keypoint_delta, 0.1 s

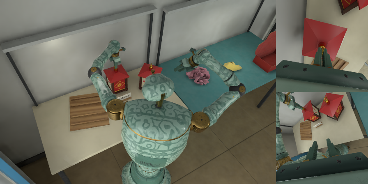R 293 974 1016, -54 80 26, 82 45 35, 30. L -143 1187 1263, 0 100 0, 45 0 -89, 5. Base. Camera 1445, 2 77 64, 100 -3 0

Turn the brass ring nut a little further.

R499500500501500500501500500 L500504500486499500508499496 B500500500
